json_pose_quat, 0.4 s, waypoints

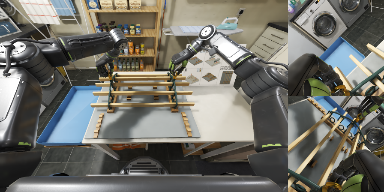R 574 -190 192, 0 0 -100, -7 100 0, 8, tips 15 35 124, 21 58 125, 4 58 125, -13 56 122, -28 58 109. L 575 209 192, -1 0 -100, -18 -98 0, 5, tips 15 -36 124, 21 -57 126, 4 -55 125, -13 -57 121, -27 -59 109. Base. Head 0 50. Camera 103 0 546, 64 0 -77, 0 -100 0
{"right": {"position": [0.574, -0.190, 0.192], "rotation": [0.002, -0.037, 0.999, 0.000], "gripper": 0.008, "thumb": [0.015, 0.035, 0.124], "index": [0.021, 0.058, 0.125], "middle": [0.004, 0.058, 0.125], "ring": [-0.013, 0.056, 0.122], "little": [-0.028, 0.058, 0.109]}, "left": {"position": [0.575, 0.209, 0.192], "rotation": [0.001, -0.996, 0.090, 0.003], "gripper": 0.005, "thumb": [0.015, -0.036, 0.124], "index": [0.021, -0.057, 0.126], "middle": [0.004, -0.055, 0.125], "ring": [-0.013, -0.057, 0.121], "little": [-0.027, -0.059, 0.109]}, "base": [0.000, 0.000, 0.000], "head": [0.000, 0.870]}

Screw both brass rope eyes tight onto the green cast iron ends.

{"right": {"rotation": [0.001, 0.321, 0.947, 0.002], "gripper": 0.004, "thumb": [0.015, 0.036, 0.124], "index": [0.021, 0.052, 0.125], "middle": [0.004, 0.057, 0.125], "ring": [-0.013, 0.052, 0.122], "little": [-0.027, 0.053, 0.109]}, "left": {"position": [0.572, 0.207, 0.193], "rotation": [-0.005, -0.895, 0.446, 0.004], "gripper": 0.000, "thumb": [0.016, -0.051, 0.119], "index": [0.020, -0.046, 0.122], "middle": [0.004, -0.050, 0.123], "ring": [-0.013, -0.050, 0.122], "little": [-0.027, -0.052, 0.109]}}
